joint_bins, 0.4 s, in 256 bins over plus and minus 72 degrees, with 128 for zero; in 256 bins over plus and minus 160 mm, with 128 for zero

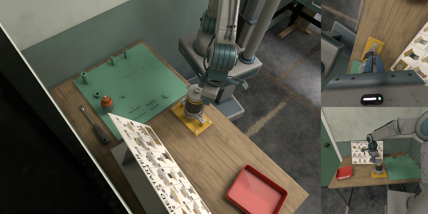R joints -49 14 6 102 -1 64 104, 332 369 185, 0 0 -100, 76 65 0, 9. Torso joints 423. Camera 701 711 910, -24 -46 -86, -90 44 1

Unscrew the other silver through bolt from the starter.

119 129 116 126 131 129 212 56 128
